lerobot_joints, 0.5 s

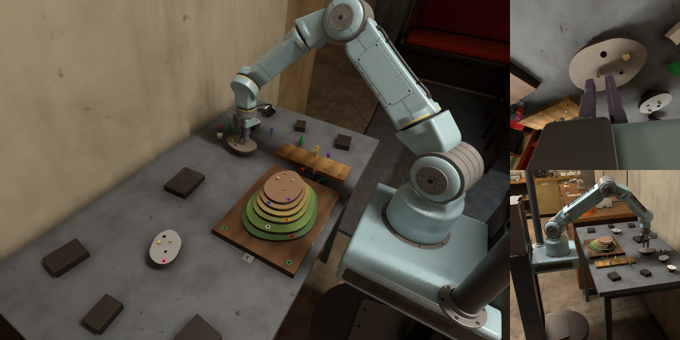R joints 21 50 23 92 -39 51 -70, 623 -65 863, 0 0 -100, 94 -34 0, 14. Torso joints 519. Base. Camera 164 674 1445, 37 -67 -64, -85 -52 5
{"j1.pos": 21.1, "j2.pos": 50.0, "j3.pos": 23.1, "j4.pos": 91.5, "j5.pos": -39.2, "j6.pos": 50.9, "j7.pos": -70.0, "grip.pos": 19, "t1.pos": 519.4, "forward.pos": 0.0, "left.pos": 0.0, "turn_left.pos": 0.0}

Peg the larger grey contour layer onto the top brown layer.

{"j1.pos": 20.8, "j2.pos": 51.6, "j3.pos": 22.5, "j4.pos": 91.2, "j5.pos": -39.4, "j6.pos": 49.4, "j7.pos": -69.2, "grip.pos": 19, "t1.pos": 519.4, "forward.pos": 0.0, "left.pos": 0.0, "turn_left.pos": 0.0}
